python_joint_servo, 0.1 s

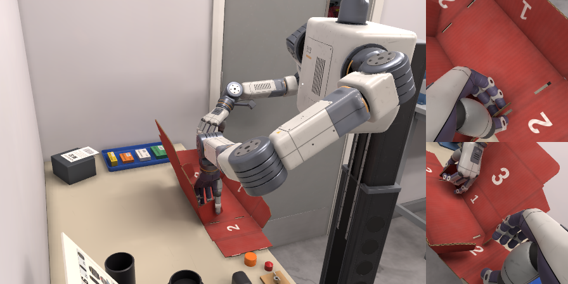R joints -40 44 21 121 89 -50 -57, 340 -317 123, 19 20 -96, 66 70 27, 46, tips 15 16 124, 21 77 125, 4 78 125, -12 79 122, -28 80 109. L joints 62 15 -101 94 64 -67 3, 376 -12 42, -12 47 -87, -10 87 48, 4, tips 14 -34 125, 23 -54 120, 5 -51 123, -12 -103 122, -28 -104 102. Torso joints 791. Base. Camera 581 950 710, -17 -90 -41, -98 17 4
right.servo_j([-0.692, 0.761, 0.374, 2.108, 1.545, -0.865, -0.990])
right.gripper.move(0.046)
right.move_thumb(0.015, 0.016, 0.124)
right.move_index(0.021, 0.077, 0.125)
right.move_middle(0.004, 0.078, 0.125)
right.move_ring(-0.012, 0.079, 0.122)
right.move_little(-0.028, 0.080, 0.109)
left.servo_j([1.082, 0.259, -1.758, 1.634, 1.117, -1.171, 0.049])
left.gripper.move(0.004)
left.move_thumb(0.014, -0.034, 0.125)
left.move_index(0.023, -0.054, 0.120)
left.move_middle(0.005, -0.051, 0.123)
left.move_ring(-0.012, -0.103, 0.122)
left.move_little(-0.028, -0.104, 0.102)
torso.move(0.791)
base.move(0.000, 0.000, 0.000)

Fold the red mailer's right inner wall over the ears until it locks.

right.servo_j([-0.714, 0.654, 0.524, 1.910, 1.821, -0.942, -1.315])
right.gripper.move(0.047)
right.move_thumb(0.015, 0.017, 0.124)
right.move_middle(0.004, 0.079, 0.126)
right.move_little(-0.028, 0.080, 0.110)
left.servo_j([1.077, 0.228, -1.771, 1.562, 1.169, -1.203, -0.005])
left.gripper.move(0.000)
left.move_thumb(0.009, -0.058, 0.117)
left.move_index(0.021, -0.042, 0.115)
left.move_middle(0.005, -0.045, 0.120)
left.move_ring(-0.013, -0.111, 0.120)
